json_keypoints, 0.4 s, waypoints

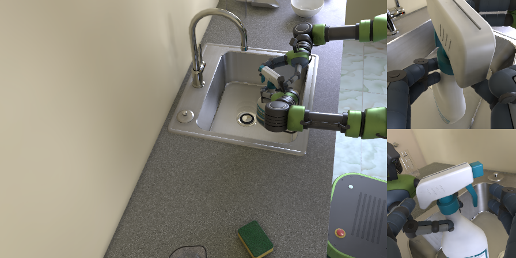R 551 54 1058, 45 88 -15, 87 -47 -17, 102, tips 0 -60 146, 12 59 147, -12 59 147. L 549 79 1016, 56 -70 -45, -78 -62 -1, 23, tips 0 19 145, 12 -20 146, -12 -21 146. Camera 323 1001 1954, 34 -54 -77, -90 -42 -10
{"right": {"points": [497.6, -52.2, 1075.1, 498.6, 82.2, 1067.8, 604.2, 25.1, 1047.5], "thumb": [0.0, -60.1, 145.7], "index": [11.5, 58.6, 146.9], "middle": [-11.5, 58.7, 146.7]}, "left": {"points": [481.7, 162.5, 1069.7, 532.0, 65.6, 1015.7, 565.4, 92.0, 1016.2], "thumb": [0.0, 19.2, 144.9], "index": [11.5, -19.7, 145.8], "middle": [-11.5, -21.4, 146.2]}}

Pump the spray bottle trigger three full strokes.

{"right": {"points": [463.9, -117.6, 1085.5, 465.6, 16.5, 1078.2, 570.1, -40.1, 1058.0], "thumb": [0.0, -59.4, 145.1], "index": [11.5, 57.7, 146.8], "middle": [-11.5, 58.5, 146.8]}, "left": {"points": [481.1, 162.2, 1045.5, 537.4, 69.7, 991.7, 559.2, 87.0, 992.1], "thumb": [0.0, -5.7, 133.9], "index": [11.5, 1.7, 137.3], "middle": [-11.5, 1.3, 137.4]}}
